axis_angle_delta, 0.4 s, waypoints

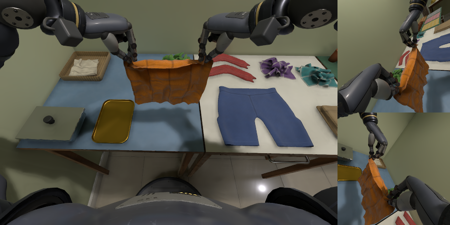R 459 -101 277, 18 18 -97, 69 68 26, 0, tips 15 39 125, 25 49 125, 7 51 127, -10 43 56, -22 42 51. L 458 105 277, 18 -19 -97, -68 69 -26, 0, tips 15 -38 125, 24 -49 125, 3 -47 125, -10 -43 56, -22 -42 51. Base. Head 0 57. Camera 120 0 515, 54 0 -84, 0 -100 0

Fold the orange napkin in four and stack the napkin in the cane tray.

right position: -0.2 -1.1 -3.0; thumb: 0.2 2.0 -0.7; index: -0.4 -0.9 -0.4; middle: -0.1 -1.0 -0.6; ring: 0.0 0.0 0.0; little: 0.1 -0.1 0.0
left position: -0.1 -0.8 -3.0; rotation: 0.54 0.59 -0.60 0.1; thumb: 0.3 -2.4 -0.9; index: -0.3 1.1 -0.5; middle: 0.2 0.9 -0.5; ring: 0.0 0.0 0.0; little: 0.1 0.1 0.0
base: 0.0 0.0 0.0
